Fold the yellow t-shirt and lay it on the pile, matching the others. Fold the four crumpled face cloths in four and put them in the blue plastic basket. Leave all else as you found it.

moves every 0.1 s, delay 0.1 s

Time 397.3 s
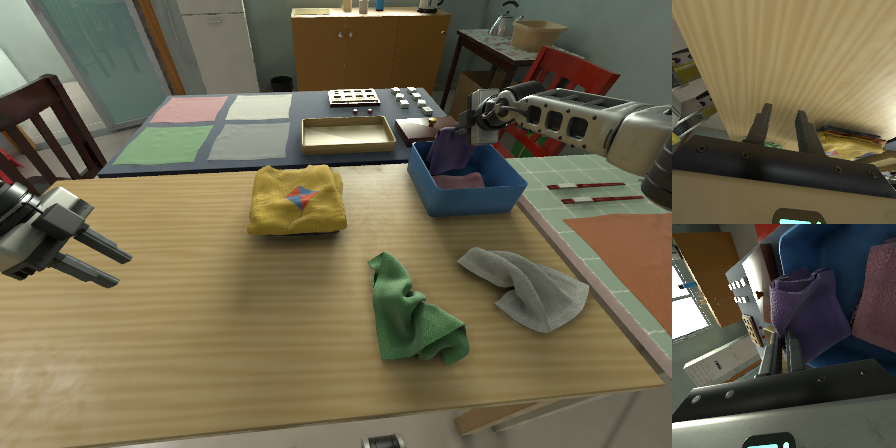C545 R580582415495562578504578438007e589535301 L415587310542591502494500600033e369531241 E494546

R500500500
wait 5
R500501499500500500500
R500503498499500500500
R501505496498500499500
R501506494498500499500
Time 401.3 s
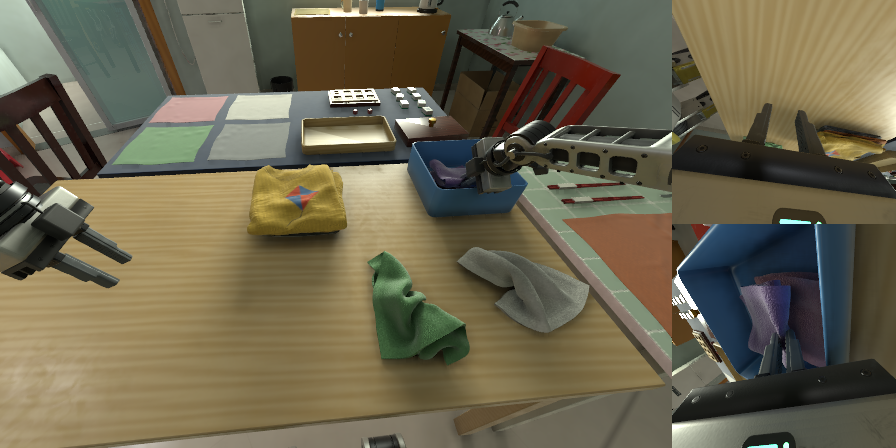C545 R583604387496581559505559419007e604534290 L415587310542591502494500600033e369531241 E494546

hold
R499499499500500500519
R499499498
hold
R501499499
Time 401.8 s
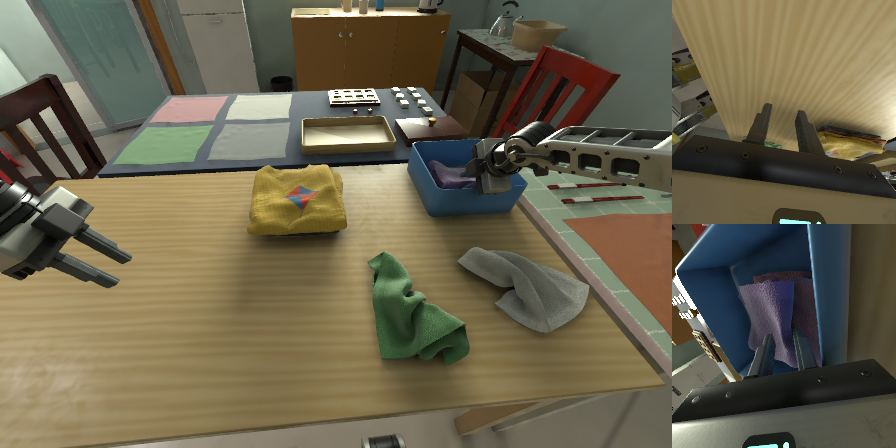C545 R582604387496581559505559419026e605534290 L415587310542591502494500600033e369531241 E494546

R501495496
R501490493499500500500
R501485490498500500500
R501483489497500500500
R502482489497500499500
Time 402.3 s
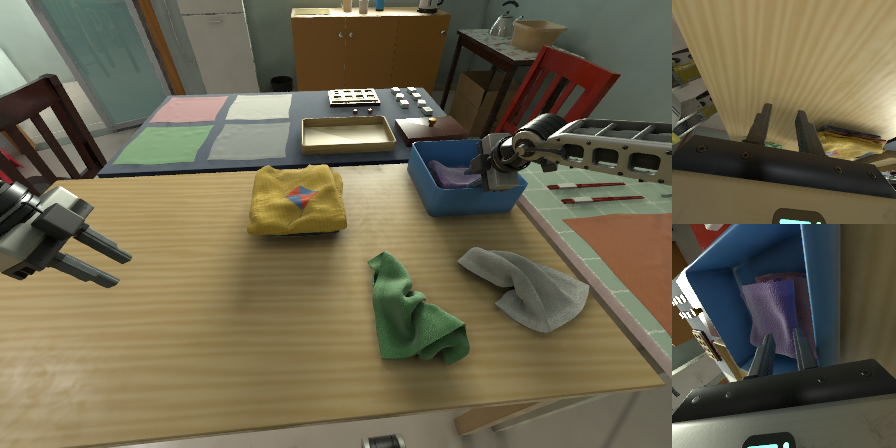C545 R583599383496582557505557418026e607532287 L415587310542591502494500600033e369531241 E494546

R502482490497500499503
R503482492496500500500
R503483494495500500500
R505483496493500500500
R506483497492500499503
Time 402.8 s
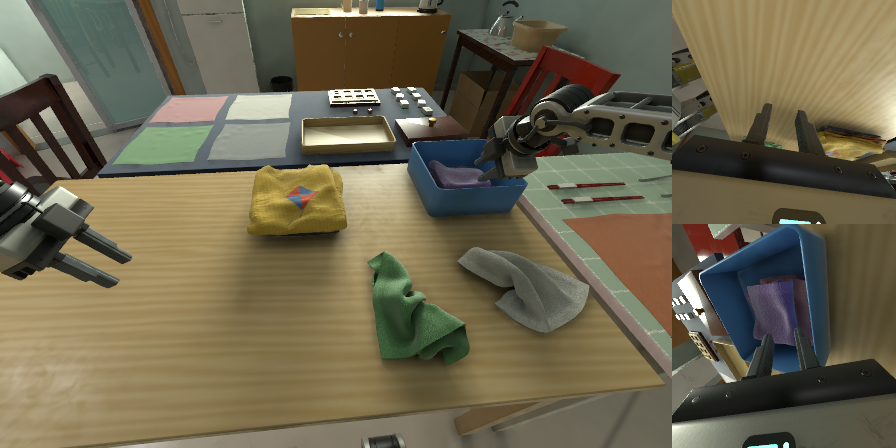C545 R584589379497586551505551414029e610527284 L415587310542591502494500600033e369531241 E494546

R505483497492500499500
R506483497491500499500e493489506
R506485497491500500500e492488507
R505487497492500500500e493492506
R504490498494500499500
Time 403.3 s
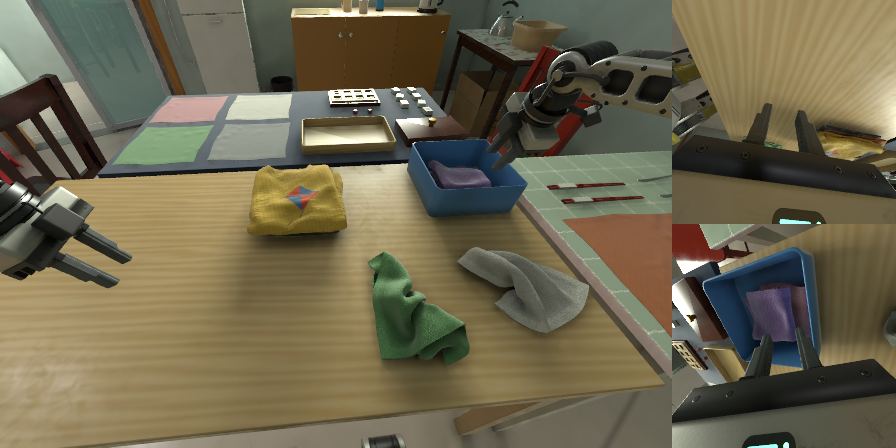C545 R588580377497593536506536407032e607523287 L415587311542591503494500600033e369531241 E494546

R504493500495500499500
R502496500
hold
hold
hold
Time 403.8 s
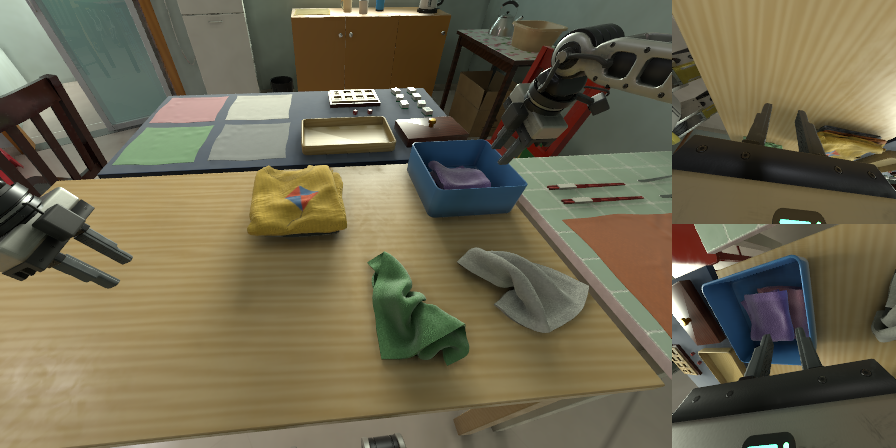C545 R589578376498595531506531405032e605521289 L415588311542591503494500600033e369531241 E494546

R501502505502500500500
R502504509504500500500
R503506513505500500500
R504506517506500501497
R505507520508500501500
